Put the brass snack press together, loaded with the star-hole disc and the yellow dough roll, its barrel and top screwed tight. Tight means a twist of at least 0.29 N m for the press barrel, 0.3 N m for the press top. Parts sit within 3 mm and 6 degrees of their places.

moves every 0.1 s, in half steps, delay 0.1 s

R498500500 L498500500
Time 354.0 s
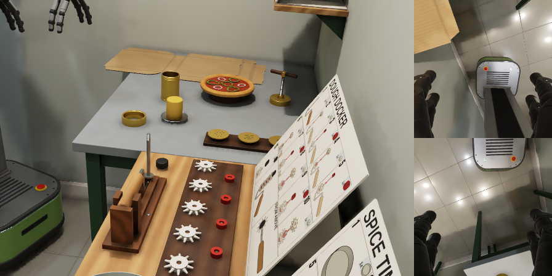C527 R356598590500600500547500588126t518426647i518574647m482574647r482426647e288563612 L391608658500600500453500412126t518574647i518426647m482426647r482574647e332568701

hold
hold
R500498502 L500498502
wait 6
B503501498
B509504493
B519508487
B528512480
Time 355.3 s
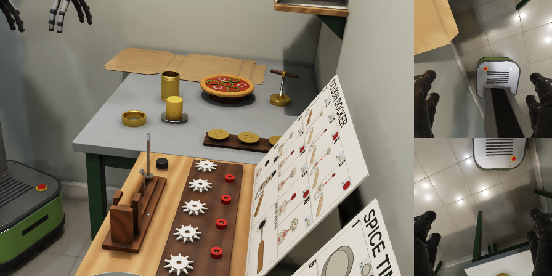C527 R356598589500600500548500588126t518426647i518574647m482574647r482426647e289563612 L392607657500600500452500412126t518574647i518426647m482426647r482574647e334568701

B537515474
B545517469
B551519465
B556521461
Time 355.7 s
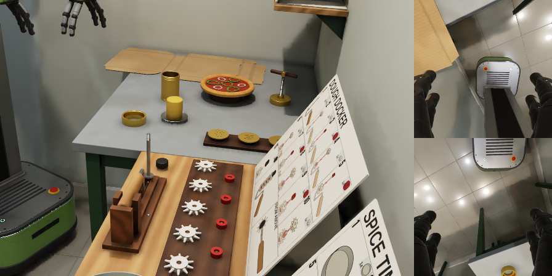C527 R367598583500600500554500584126t518426647i518574647m482574647r482426647e301563610 L408607648500600500446500416126t518574647i518426647m482426647r482574647e352568696

B559523459
B560523457
B560523457
B559522458
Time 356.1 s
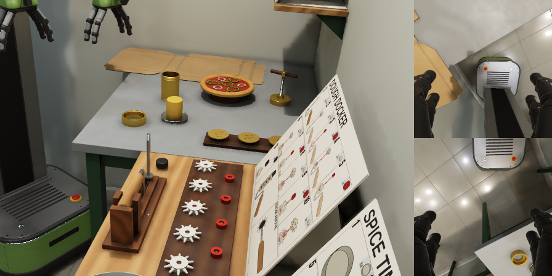C527 R383598571500600500564500577126t518426647i518574647m482574647r482426647e321563606 L432607631500600500436500423126t518574647i518426647m482426647r482574647e382568685

B557522461
B552520464
B545518468
B538515473
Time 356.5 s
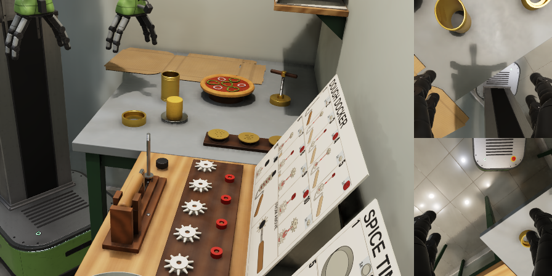C527 R398598557500600500573500569126t518426647i518574647m482574647r482426647e339563599 L453608611500600500427500431126t518574647i518426647m482426647r482574647e409568670

B530512479
B520508486
B511504492
hold
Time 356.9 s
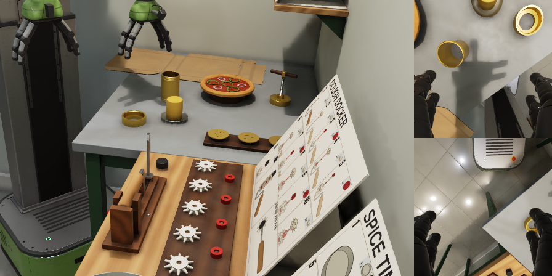C527 R405598548500600500577500564126t518426647i518574647m482574647r482426647e349563595 L463608599500600500423500436126t518574647i518426647m482426647r482574647e423568661

B501500499
B501501499
B503502498
B504502498
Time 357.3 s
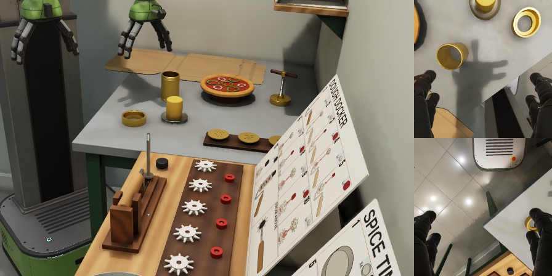C527 R404598548500600500577500563126t518426647i518574647m482574647r482426647e350563594 L463607598500600500423500437126t518574647i518426647m482426647r482574647e425568660

B505502497
B506502496
B506503495
B507503495
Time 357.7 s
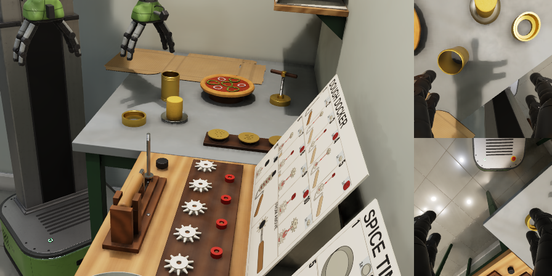C527 R406598546500600500578500563126t518426647i518574647m482574647r482426647e351563594 L465608596500600500422500437126t518574647i518426647m482426647r482574647e427568658

B507503495
B508503494
B509504494
B510504493
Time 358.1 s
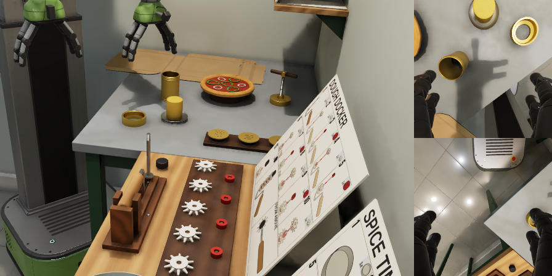C527 R407598544500600500579500561126t518426647i518574647m482574647r482426647e354563592 L467607593500600500421500439126t518574647i518426647m482426647r482574647e430568656

R500500500 B510504493
B510504493
B510504493
B510504493
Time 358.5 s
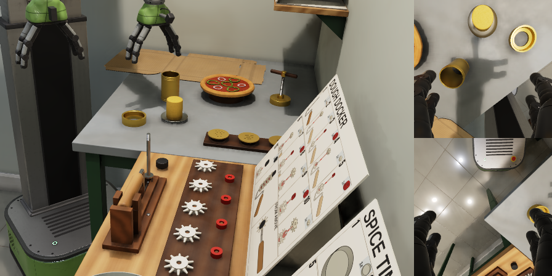C527 R409598541500600500580500560126t518426647i518574647m482574647r482426647e357563591 L470608589500600500420500440126t518574647i518426647m482426647r482574647e434568653

B510504493
B510504493
B509504493
B509504493
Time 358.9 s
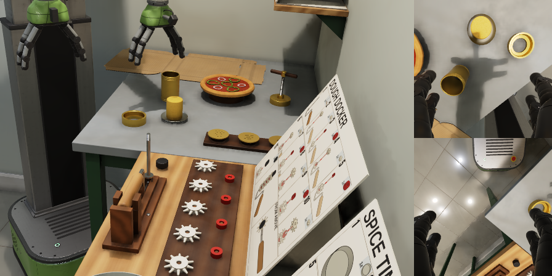C527 R411598539500600500581500558126t518426647i518574647m482574647r482426647e360563589 L473607584500600500419500442126t518574647i518426647m482426647r482574647e439568649

B509504494
B509504494
B508503494
B507503495
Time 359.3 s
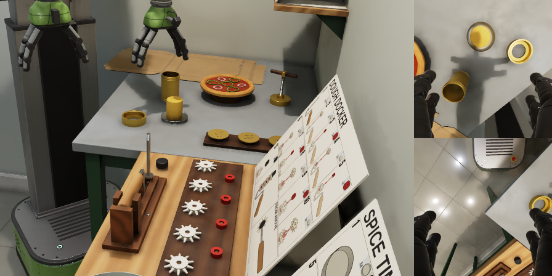C527 R413598536500600500583500556126t518426647i518574647m482574647r482426647e362563587 L476607581500600500417500444126t518574647i518426647m482426647r482574647e443568646

B506503496
B506503496
B505502496
B504501497
